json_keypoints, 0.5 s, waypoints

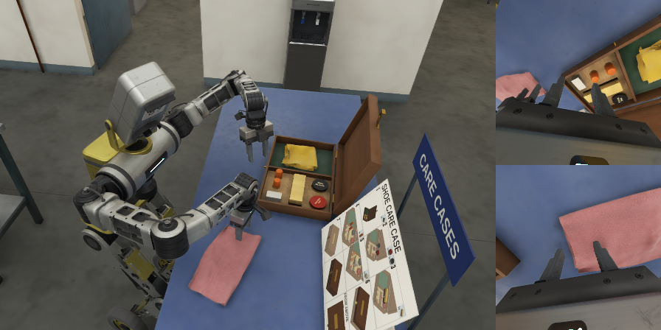R 418 14 33, 0 -2 -100, 0 -100 2, 55. L 364 246 163, 16 -11 -98, 57 82 0, 50. Base. Camera 740 -721 1037, -29 69 -66, 91 42 3
{"right": {"points": [418.6, 16.4, 153.0, 418.6, 51.5, 32.3, 418.3, -23.3, 33.7]}, "left": {"points": [344.7, 259.0, 280.8, 383.8, 274.6, 163.1, 344.3, 217.0, 163.1]}, "base": [0.0, 0.0, 0.000]}

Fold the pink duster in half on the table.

{"right": {"points": [418.3, 15.3, 130.3, 418.4, 49.9, 9.4, 418.1, -24.9, 11.2]}, "left": {"points": [344.7, 258.7, 280.5, 383.8, 274.4, 162.8, 344.3, 216.7, 162.8]}}
